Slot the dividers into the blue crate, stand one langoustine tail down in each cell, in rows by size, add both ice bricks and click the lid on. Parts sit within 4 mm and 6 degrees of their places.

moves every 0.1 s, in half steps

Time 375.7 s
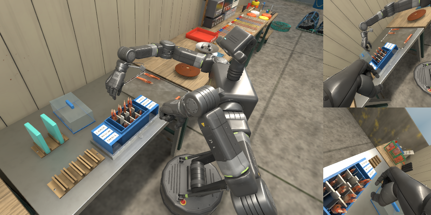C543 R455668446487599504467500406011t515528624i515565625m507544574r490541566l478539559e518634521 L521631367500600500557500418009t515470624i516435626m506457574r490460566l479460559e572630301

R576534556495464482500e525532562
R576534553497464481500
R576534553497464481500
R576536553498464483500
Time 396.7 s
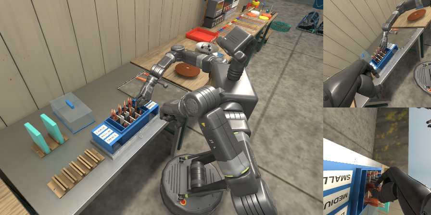C543 R478688453432572489516499401004t515534625i516562626m506543571r490540563l479539557e539654552 L521631367500600500557500418009t515470624i516435626m506457574r490460566l479460559e572631301

hold
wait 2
Rt501499500i500499500
Ri500499500
Ri500499500
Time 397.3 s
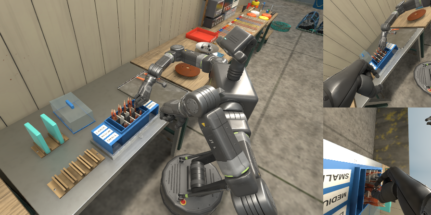C543 R477688453434574488516498401006t515532625i516562626m506543571r490540563l479539557e539654551 L521631367500600500557500418009t515470624i516435626m506457574r490460566l479460559e572631301

Rt501499500
hold
hold
Rt501499500
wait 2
R500498500t500499500
Rt499499500
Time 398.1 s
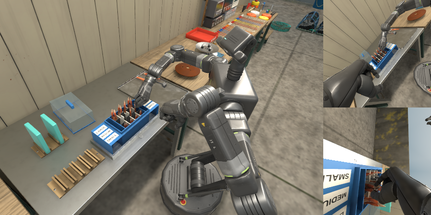C543 R477689453434574488516498401008t516530625i516561626m506543571r490540563l479539557e539654551 L521631367500600500557500418009t515470624i516435626m506457574r490460566l479460559e572631301

R500498500t499499500
R500498500t499498500
Rt499499500
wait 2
Rt500499500
R502498499
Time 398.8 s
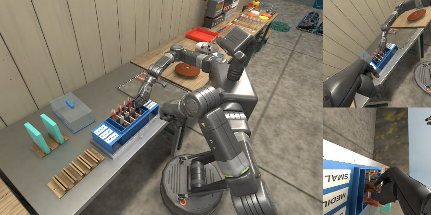C543 R477688453434574488516498401009t515528625i516561626m506543571r490540563l479539557e538654551 L521631367500600500557500418009t515470624i516435626m506457574r490460566l479460559e572631301

R501498497
R503498496
R501498497
R501498497
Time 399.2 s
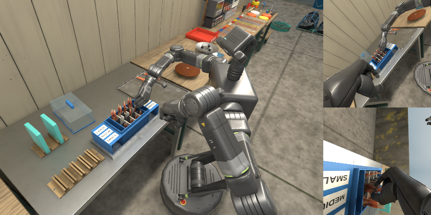C543 R477688452434574488516498401010t515527625i516561626m506543571r490540563l479539557e538654550 L521631367500600500557500418009t515470624i516435626m506457574r490460566l479460559e572631301

hold
R504482503
R506462504
R518444509502500499500
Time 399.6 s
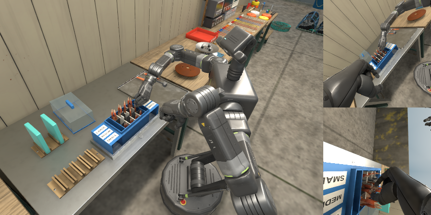C543 R478685452434574488516498401010t515527625i516561626m506543571r490540563l479539557e538652550 L521631367500600500557500418009t515470624i516435626m506457574r490460566l479460559e572631301

R534438514
R539440516
R531454513
R518472509
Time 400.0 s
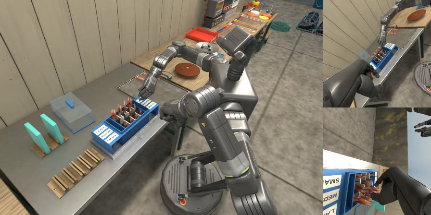C543 R485674454434574489516499401010t515527625i516561626m506543571r490540563l479539557e540647554 L521631367500600500557500418009t515470624i516435626m506457574r490460566l479460559e572631301

R507488505502500499500
hold
hold
hold
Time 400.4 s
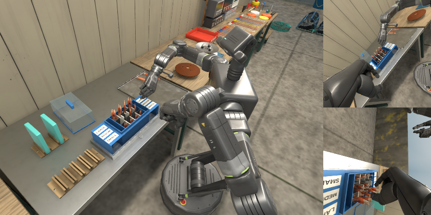C543 R485672454434575489516500401010t515527625i516561626m506543571r490540563l479539557e540646554 L521631367500600500557500418009t515470624i516435626m506457574r490460566l479460559e572631301

hold
hold
R503506523t500503499i499503499m500500502r500500502l500500502
R505514549499502498500t500498499i499508499
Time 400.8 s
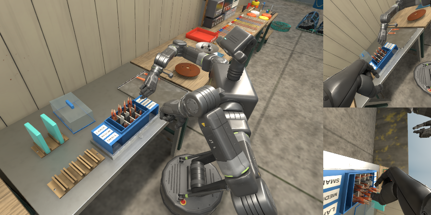C543 R486673455434575489516500401010t515528625i516561626m506543571r490540564l479539557e541646555 L521631367500600500557500418009t515470624i516435626m506457574r490460566l479460559e572631301

R506524578500508496500m500500502r500500502
R508528595502514490500m500500502l500500501
R510532603502520486500r500500501e576496547
R508532604501522484500
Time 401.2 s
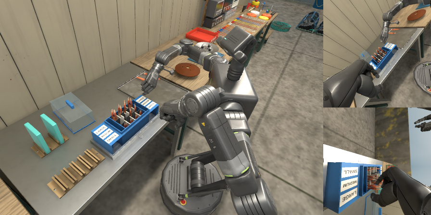C543 R487679473438578495507500400016t515525624i515569625m506543574r490540566l479539559e555647564 L521631367500600500557500418009t515470624i516435626m506457574r490460566l479460559e572631301

R508534604500522482500
R506536605500522482500
R506534605500522482500
R506534605500522482500
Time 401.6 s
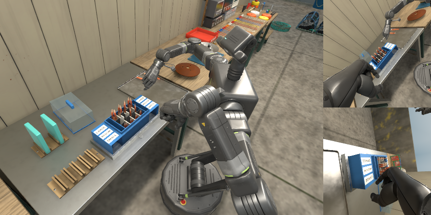C543 R489686495448585504491499400016t515525624i515569625m506543575r490540566l479539559e569647570 L521631367500600500557500418009t515470624i516435626m506457574r490460566l479460559e572631301

R508534604498522483500
R506534605498522483500
R505532607496522484500
R506534605496522484500
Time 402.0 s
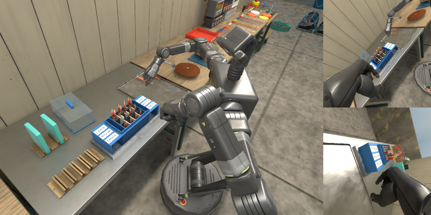C543 R491693517460591509476499403016t515525624i515569625m506543575r490540566l479539559e581646573 L521631367500600500557500418009t515470624i516435626m506457574r490460566l479460559e572631301

R506534605496522484500
R506534605496522484500
R506532605495522485500
R506536605494522483500
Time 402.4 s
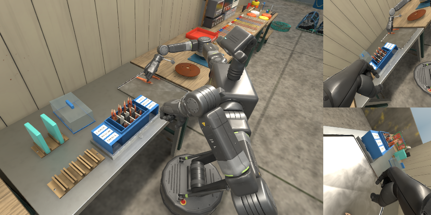C543 R493700538472595511461499408016t515525624i515569625m506543575r490540566l479539559e588646574 L521631367500600500557500418009t515470624i516435626m506457574r490460566l479460559e572631301

R506540600495520485500
R504544588495516489500
R502546562497510495500
R501544533500504496500
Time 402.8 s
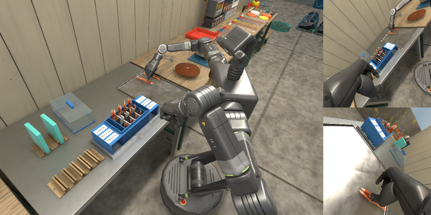C543 R495709556481598510451499413016t515525624i515569625m506543575r490540566l479539559e588647574 L521631368500600500557500418009t515470624i516435626m506457574r490460566l479460559e572631301

R499528512501502497500
hold
hold
hold
hold
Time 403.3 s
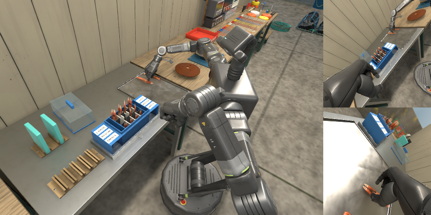C543 R495713557482598510450500413016t515525624i515569625m506543575r490540566l479539559e587648574 L521631367500600500557500418009t515470624i516435626m506457574r490460566l479460559e572631301

hold
R498498496
hold
hold
hold
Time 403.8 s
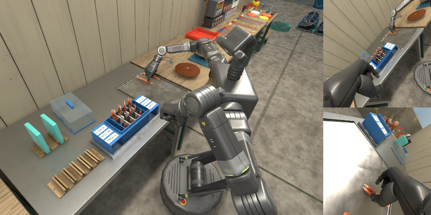C543 R495713557482598510450500413016t515525624i515569625m506543575r490540566l479539559e587648574 L521631367500600500557500418009t515470624i516435626m506457574r490460566l479460559e572631301

R499518498
R499538498500502500500e491500500
R499548498
R500540500
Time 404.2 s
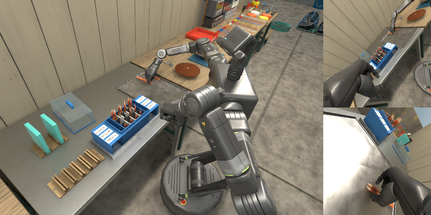C543 R495720557482598510449500414016t515525624i515569625m506543575r490540566l479539559e586648573 L521631367500600500557500418009t515470624i516435626m506457574r490460566l479460559e572631301

R502526499500502500500
hold
R499500498
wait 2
Rt500506500i500496500
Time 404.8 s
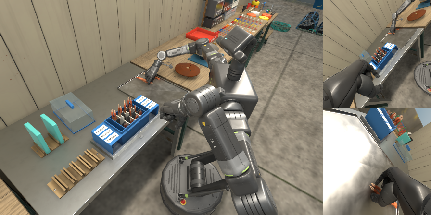C543 R495723557482598511449500414016t515525624i515569625m506543575r490540566l479539559e585649573 L521631367500600500557500418009t515470624i516435626m506457574r490460566l479460559e572631301

hold
Ri500496500
Rt500505500i500496500
Rt501501500i500499500
Rt501505499i501496499m500500499r500500499l500500499
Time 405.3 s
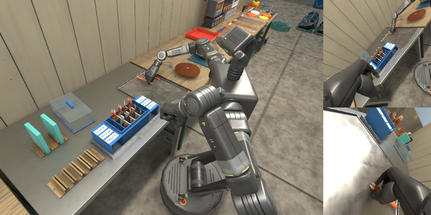C543 R495722557482598511449500414009t514530625i515566626m506543575r490540566l479539559e585649573 L522631367500600500557500418009t515470624i516435626m506457574r490460566l479460559e572631301

Rt501507497i501493498m500500497r500500497l501500497
Rt501507498
R494498496500496500500t501508498i501493498m500500497r500500497
R484494490500492500500t501506499i501494499m500500497r500500497l500500498
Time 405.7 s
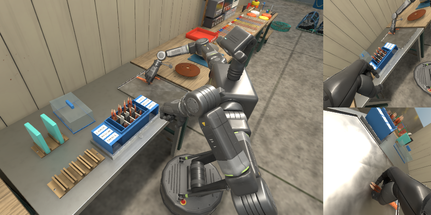C543 R494722556482598510450500413008t515531624i515565625m507544571r490540563l479539557e585649573 L522631367500600500557500418009t515470624i516435626m506457574r490460566l479460559e572631301

R479494486500482500500t500504499i500496499m500500497l500500498
R482496487500472500500m500500497r500501498l500501498
R486498489500466500500
R487498493500462500500t500505499
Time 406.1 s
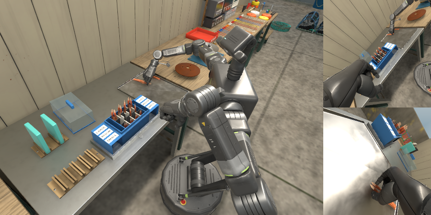C543 R491722554480598507465500406008t515531624i515565625m507544568r490541560l479540554e579651572 L521631367500600500557500418009t515470624i516435626m506457574r490460566l479460559e572631301

R487498493500462500500
R487498493500462500500
R488500490502462499500
R487498491502460499500
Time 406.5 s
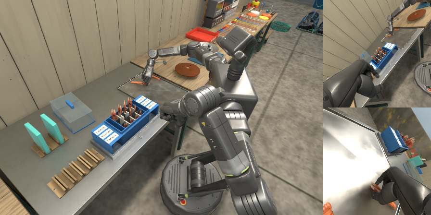C543 R489722552479598501495500400008t515531624i515565625m507544568r490541560l479540554e570654570 L521631367500600500557500418009t515470624i516435626m506457574r490460566l479460559e572631301

R487500493500462500500
R487500493500464500500
R487502493500468500500
R487502491502474499500
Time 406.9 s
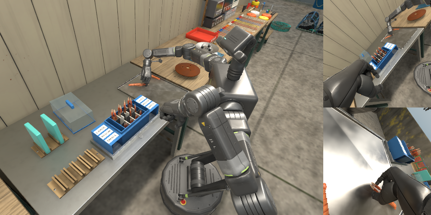C543 R486722550479598496520500402008t515531624i515565625m507544568r490541560l479540554e561656566 L521631367500600500557500418009t515470624i516435626m506457574r490460566l479460559e572631301

R492502493502484499500
hold
hold
hold
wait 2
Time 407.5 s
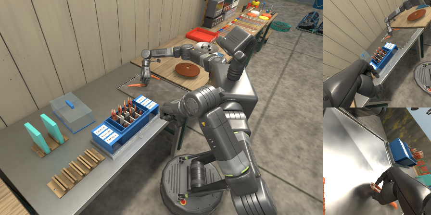C543 R485722550480598495524500403008t515531624i515565625m507544568r490541560l479540554e558657564 L521631367500600500557500418009t515470624i516435626m506457574r490460566l479460559e572631301

R500500500
hold
R501500502
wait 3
Rt500502500i500498500
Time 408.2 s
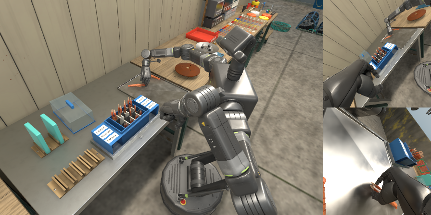C543 R485723550480598495524500403008t515531624i515565625m507544568r490541560l479540554e558657564 L521631367500600500557500418009t515470624i516435626m506457574r490460566l479460559e572631301

Rt501500500i500499500
Rt500499500i500501500
Rt500498500i500502500
Rt500498500i500503500
Rt500497500i500503500
Ri500504500
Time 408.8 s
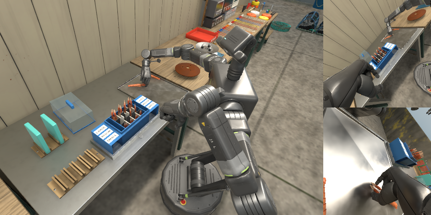C543 R485723550480598495524500403013t514528625i515568625m507544568r490541560l479540554e558657564 L521631367500600500557500418009t515470624i516435626m506457574r490460566l479460559e572631301

Rt500497500
hold
hold
R499488498t501500500
R499468498
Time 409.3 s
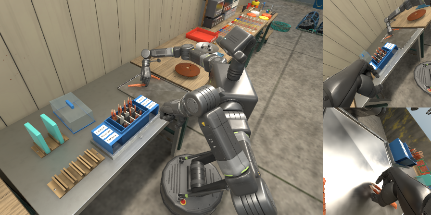C543 R485721550480598495524500403016t515526625i515570625m507544568r490541560l479540554e558657564 L521631367500600500557500418009t515470624i516435626m506457574r490460566l479460559e572631301

R500452500t501499500i500499500m500500502r500500502l500500502e504478507
R501450502t500499500i500498500m500500504l500499502e504476507
R500462500m500500505l500498503
R500482500499500498500m500499503r500500502l500499503
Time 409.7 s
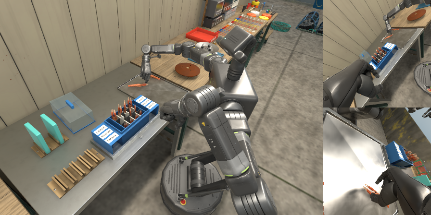C543 R485713550479598495524501403016t515525625i515569625m507543572r490541562l479539557e559653566 L521631367500600500557500418009t515470624i516435626m506457574r490460566l479460559e572631301

Rm500500502r500499503l500500502
Rm500500502r500500502
Rr500500502l500500501
R500498500t500503500i500498500
R502496499499508498500t500504499i500497499
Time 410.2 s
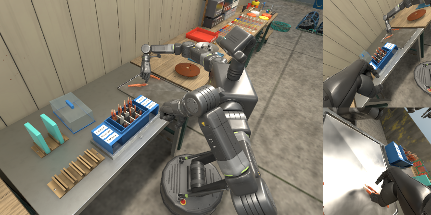C543 R485713550480598495524500403016t515525625i515569625m507543574r491540565l478539559e559653565 L521631367500600500557500418009t515470624i516435626m506457574r490460566l479460559e572631301

R504494498500518496500t501512497i501490497m500501498r499500499l501501499
R504494498501528493500t500501500i500499500m499501500r500500501l501500500
R502494499502534490500t501507498i501494499m500500499r500500499l500500499
R502494499502538490500t499495502i499504502m500500501r500500501l500500501
